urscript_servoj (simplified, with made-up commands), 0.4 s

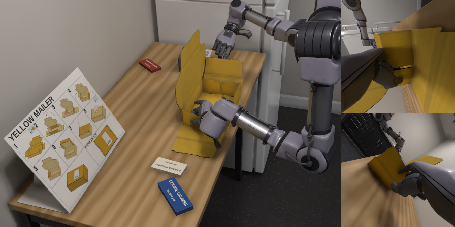R joints 38 16 64 78 -107 -106, 565 -207 946, 18 49 -85, -39 83 40, 8, tips 30 52 118, 26 108 123, 5 41 91, -10 34 77, -26 32 64. L joints -11 1 117 52 -59 -119, 474 142 891, 84 -9 -53, 5 99 -10, 0, tips 12 -36 124, 21 -48 125, 5 -50 124, -11 -51 122, -36 -85 110. Torso joints 592. Base. Camera -237 1206 1809, 50 -65 -57, -82 -57 -7
right: servoj([0.6673, 0.2708, 1.1102, 1.3700, -1.8628, -1.8531])
right: rq_move(234)
right: set_thumb([0.030, 0.052, 0.118])
right: set_index([0.026, 0.108, 0.123])
right: set_middle([0.005, 0.041, 0.091])
right: set_ring([-0.010, 0.034, 0.077])
right: set_little([-0.026, 0.032, 0.064])
left: servoj([-0.1916, 0.0122, 2.0359, 0.9162, -1.0222, -2.0746])
left: rq_move(255)
left: set_thumb([0.012, -0.036, 0.124])
left: set_index([0.021, -0.048, 0.125])
left: set_middle([0.005, -0.050, 0.124])
left: set_ring([-0.011, -0.051, 0.122])
left: set_little([-0.036, -0.085, 0.110])
set_torso([0.592])
set_base([0.000, 0.000, 0.0000])

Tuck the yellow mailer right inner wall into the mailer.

right: servoj([0.6650, 0.2719, 1.1143, 1.3711, -1.8631, -1.8509])
right: rq_move(0)
right: set_thumb([0.015, -0.012, 0.123])
right: set_index([0.026, 0.106, 0.124])
right: set_middle([0.005, 0.107, 0.125])
right: set_ring([-0.015, 0.099, 0.122])
right: set_little([-0.038, 0.096, 0.106])
left: servoj([-0.1956, 0.0104, 2.0237, 0.9225, -1.0105, -2.0990])
left: set_thumb([0.015, -0.053, 0.118])
left: set_index([0.019, -0.037, 0.120])
left: set_middle([0.005, -0.047, 0.122])
left: set_ring([-0.011, -0.048, 0.120])
left: set_little([-0.037, -0.087, 0.109])
set_base([0.000, 0.000, -0.0002])
